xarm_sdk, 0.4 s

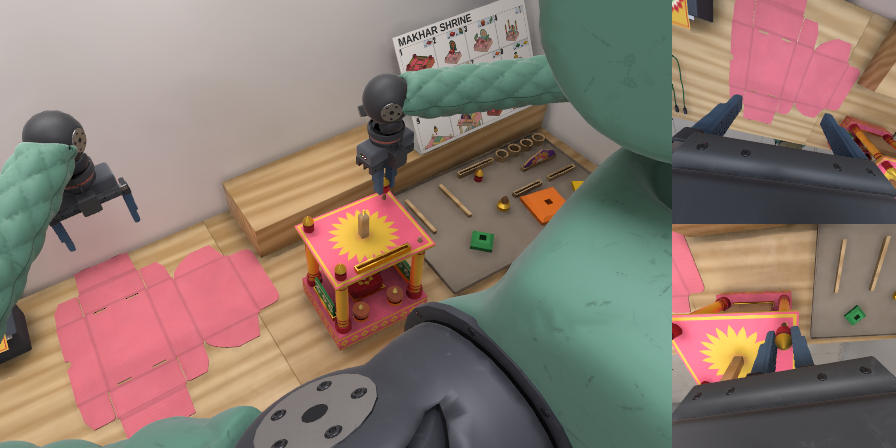R 641 -215 267, 0 0 -100, 9 -100 0, 21. L 809 303 318, 0 0 -100, 0 -100 0, 110. Base. Camera 7 294 1043, 57 -35 -74, -56 -83 -4
right.set_servo_cartesian([641.0, -215.2, 267.1, 180.0, 0.1, 5.2])
right.set_gripper_position(160)
left.set_servo_cartesian([808.8, 302.5, 317.9, 180.0, 0.1, 0.0])
left.set_gripper_position(850)
base.move(0.0, 0.0, 0.0)

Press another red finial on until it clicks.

right.set_servo_cartesian([640.0, -215.7, 241.8, 180.0, 0.2, 5.2])
right.set_gripper_position(0)
left.set_servo_cartesian([808.8, 302.4, 317.8, 180.0, 0.1, 0.0])
